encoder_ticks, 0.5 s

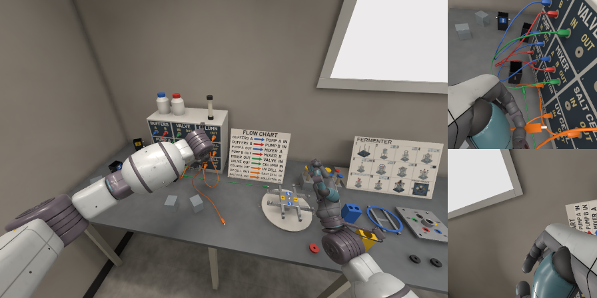R joints -5 33 3 122 32 26 132, 526 -315 1194, 27 55 79, 92 -38 -6, 6, tips 24 39 133, 26 78 135, 8 54 93. L joints 72 28 -66 97 -146 92 -27, 801 47 1001, 47 -48 -74, -19 -88 44, 0, tips 24 -48 133, 28 -64 136, 9 -54 88. Torso joints 541. Base. Camera 152 -6 1536, 81 -6 -58, -7 -100 0
1987,2420,2084,3441,2407,2342,3544,6,24,39,133,26,78,135,8,54,93,2870,2372,1301,3146,387,3098,1739,0,24,-48,133,28,-64,136,9,-54,88,541,0,0,2048

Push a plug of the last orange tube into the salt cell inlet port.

1986,2420,2083,3441,2407,2343,3545,6,24,39,133,27,78,135,8,54,93,2886,2310,1280,2953,377,3057,1681,1,25,-52,131,29,-59,133,9,-54,89,541,0,0,2048
